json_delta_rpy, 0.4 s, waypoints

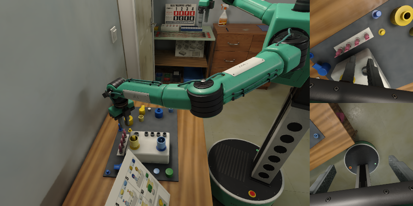R 496 -80 475, 0 0 -100, 0 -100 0, 110. L 641 571 143, -1 0 -100, -28 -96 0, 23. Base. Camera 197 1049 764, 39 -68 -62, -88 -48 -2

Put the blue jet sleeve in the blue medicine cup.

{"right": {"position": {"x": -1.4, "y": 0.0, "z": 0.7}, "rotation": {"roll": 0.1, "pitch": -0.1, "yaw": 0.0}}, "left": {"position": {"x": 88.4, "y": -53.2, "z": -45.8}, "rotation": {"roll": 0.1, "pitch": -0.4, "yaw": -0.5}}, "base": {"forward": 0.0, "left": -0.1, "turn_left": 0.0}}
